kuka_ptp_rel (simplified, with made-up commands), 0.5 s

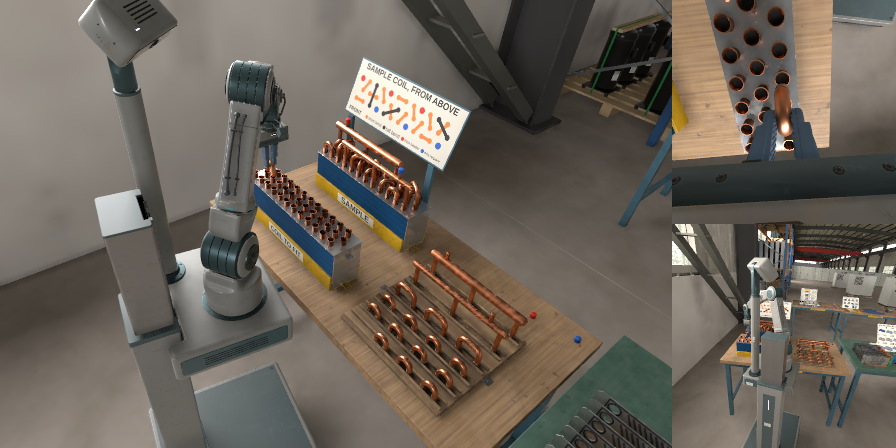R joints -43 20 18 105 -7 57 143, 310 393 251, -1 -2 -100, -98 -18 1, 15. Torso joints 536. Base. Camera -142 -850 1097, 38 67 -64, 89 -45 6

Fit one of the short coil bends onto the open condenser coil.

PTP_REL {A1 -4.59, A2 9.01, A3 1.30, A4 -7.78, A5 -4.16, A6 -0.62, A7 7.03}
GRIP(0.0)
